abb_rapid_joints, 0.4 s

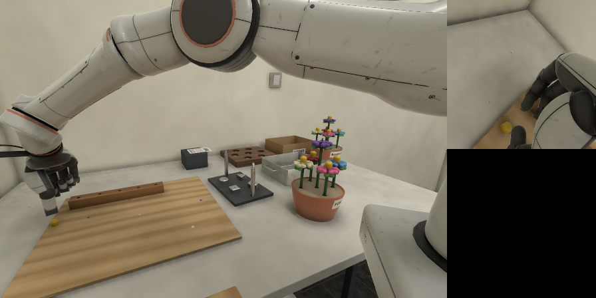R joints -5 68 45 -43 44 41, 923 21 58, 0 0 -100, 89 -46 0, 13, tips 24 42 155, 25 91 156, 9 62 105, -14 57 94, -30 56 85. Torso joints 582. Base. Camera 290 298 365, 37 -89 -27, -92 -38 -1
MoveAbsJ [-4.9,68.2,45.3,-42.9,44.4,40.6], vmax, fine, tool0;
g_MoveTo 13.4;
Set_thumb [24.1,41.7,154.6];
Set_index [24.7,91.1,156.3];
Set_middle [9.1,61.7,105.1];
Set_ring [-13.8,57.0,94.1];
Set_little [-30.4,55.5,84.6];
Set_torso [582.0];
Set_base [0.0,0.0,0.0];

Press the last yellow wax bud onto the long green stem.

MoveAbsJ [-4.9,71.8,43.8,-43.8,42.1,43.2], vmax, fine, tool0;
g_MoveTo 13.5;
Set_thumb [24.1,41.7,154.7];
Set_index [23.9,91.6,156.6];
Set_middle [9.1,61.8,105.2];
Set_ring [-13.9,57.0,93.4];
Set_little [-29.8,55.5,83.9];
Set_base [-0.2,0.1,0.0];
